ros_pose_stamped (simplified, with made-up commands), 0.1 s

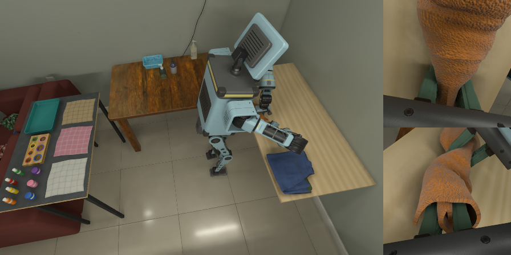R 344 -71 844, 0 84 -54, 53 46 71, 13. L 329 25 821, 1 -3 -100, -100 0 -1, 22. Base. Camera -341 -901 2207, 5 55 -83, 99 -15 -4
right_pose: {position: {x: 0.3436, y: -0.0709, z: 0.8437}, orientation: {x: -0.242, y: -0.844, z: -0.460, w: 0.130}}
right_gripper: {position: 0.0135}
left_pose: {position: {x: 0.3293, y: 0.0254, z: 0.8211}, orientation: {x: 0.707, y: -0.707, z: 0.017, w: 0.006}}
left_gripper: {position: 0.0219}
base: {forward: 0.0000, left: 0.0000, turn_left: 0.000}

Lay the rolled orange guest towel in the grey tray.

right_gripper: {position: 0.0285}
left_pose: {position: {x: 0.3287, y: 0.0259, z: 0.8194}, orientation: {x: 0.706, y: -0.708, z: 0.015, w: 0.005}}
left_gripper: {position: 0.0177}
